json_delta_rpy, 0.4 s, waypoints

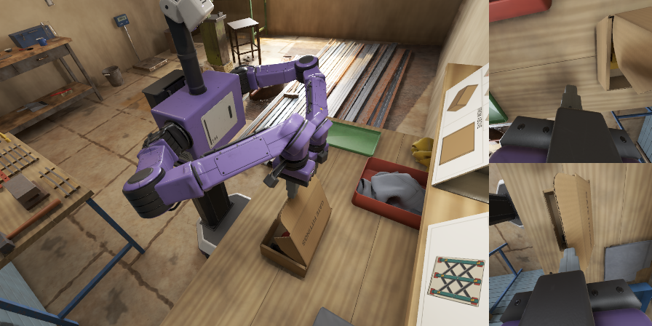R 501 -182 285, 1 0 -100, 100 -2 1, 0. L 486 49 137, 0 0 -100, -37 -93 0, 0. Base. Camera 648 -555 815, -44 55 -71, 85 52 -13

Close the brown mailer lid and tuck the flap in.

{"right": {"position": {"x": 21.6, "y": -0.9, "z": -46.0}, "rotation": {"roll": 0.1, "pitch": 0.2, "yaw": 0.1}}, "left": {"position": {"x": 3.3, "y": -0.6, "z": -1.9}, "rotation": {"roll": 0.0, "pitch": 0.5, "yaw": 0.4}}, "base": {"forward": 0.1, "left": 0.0, "turn_left": 0.0}}
